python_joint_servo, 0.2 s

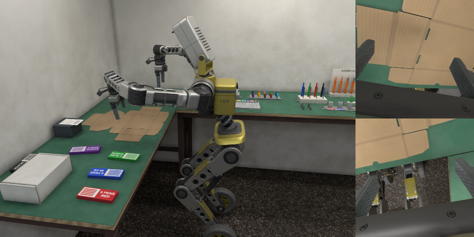R joints 132 55 -105 118 -60 97 -118, 342 -213 979, 0 0 -100, 0 -100 0, 110. L joints 102 29 -93 77 -70 88 -130, 505 104 897, -7 -21 -98, 3 -98 21, 110. Torso joints 267. Base. Camera -62 1448 1432, 16 -91 -38, -99 -17 -3
right.servo_j([2.305, 0.961, -1.828, 2.057, -1.043, 1.694, -2.067])
right.gripper.move(0.110)
left.servo_j([1.772, 0.507, -1.625, 1.352, -1.216, 1.538, -2.266])
left.gripper.move(0.110)
torso.move(0.267)
base.move(0.000, 0.000, 0.000)

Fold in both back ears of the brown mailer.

right.servo_j([2.304, 0.961, -1.829, 2.059, -1.045, 1.692, -2.067])
left.servo_j([1.771, 0.503, -1.600, 1.346, -1.310, 1.619, -2.278])
torso.move(0.268)
